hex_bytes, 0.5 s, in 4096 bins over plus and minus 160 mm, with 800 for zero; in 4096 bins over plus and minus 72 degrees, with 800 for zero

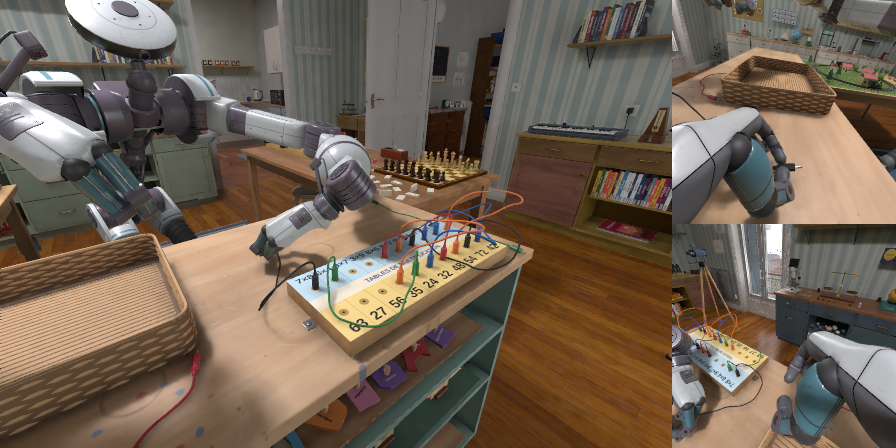R -261 146 368, 28 88 39, 81 0 -59, 11, tips 24 36 133, 26 81 135, 9 54 92. L -164 350 631, -49 77 41, 62 -2 78, 0, tips 25 -43 133, 28 -70 135, 9 -54 81. Camera 372, -1 41 91, 100 2 0

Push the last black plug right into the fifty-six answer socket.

800800800800800800E8580080080080080080080080080096D8181C98ED5EE67EFFF8027D87FB8008237F98007F37FD
